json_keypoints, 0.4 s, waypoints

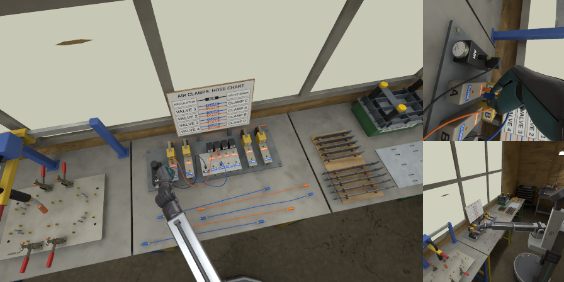R 912 261 111, 52 -51 -69, 70 71 0, 0, tips 15 39 122, 16 63 122, 7 33 73, -8 30 66, -17 31 58. Base. Camera 493 103 1165, 47 -7 -88, -19 -98 -2
{"arm": {"points": [850.1, 322.7, 193.8, 905.0, 254.2, 111.3, 919.1, 268.4, 111.4], "thumb": [15.1, 38.8, 122.4], "index": [16.2, 62.9, 122.4], "middle": [7.1, 32.8, 72.8], "ring": [-7.6, 29.6, 65.9], "little": [-16.6, 30.7, 58.2]}, "base": [0.0, 0.0, 0.000]}

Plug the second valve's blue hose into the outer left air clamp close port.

{"arm": {"points": [847.0, 318.6, 177.6, 904.1, 253.8, 93.7, 918.2, 268.0, 94.7], "thumb": [15.5, 47.0, 119.3], "index": [16.9, 57.0, 121.3], "middle": [7.1, 32.7, 72.7], "ring": [-8.0, 29.6, 64.1], "little": [-15.9, 30.8, 59.6]}, "base": [0.1, 0.0, 0.000]}
